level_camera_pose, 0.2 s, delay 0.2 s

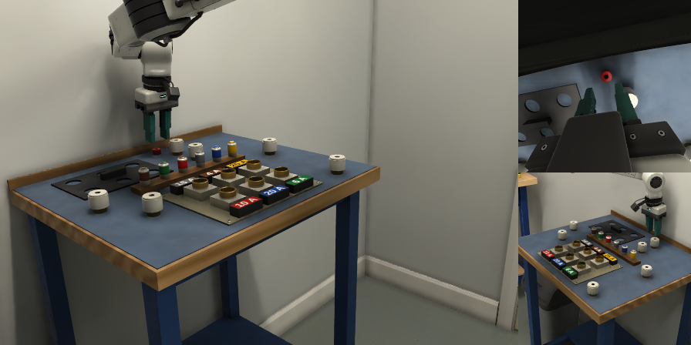R -267 318 1243, -10 99 10, 69 0 72, 34. Base. Camera 373, -1 32 95, 100 3 0
R433579561490599510569500572034 B500500500

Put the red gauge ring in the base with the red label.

R431580565489599511569500572034
